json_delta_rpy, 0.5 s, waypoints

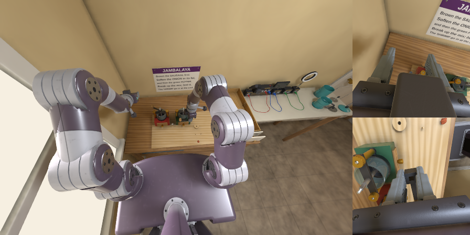R 459 -154 1078, -1 0 -100, -100 -8 1, 22. L 536 216 1297, 82 5 -57, 6 -100 0, 60. Base. Camera 11 -6 1844, 52 -5 -85, -10 -100 0

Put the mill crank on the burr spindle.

{"right": {"position": {"x": 83.1, "y": 23.2, "z": 34.0}, "rotation": {"roll": 0.1, "pitch": -0.3, "yaw": 47.5}, "grip": 0.09}, "base": {"forward": 0.1, "left": 0.1, "turn_left": 0.0}}
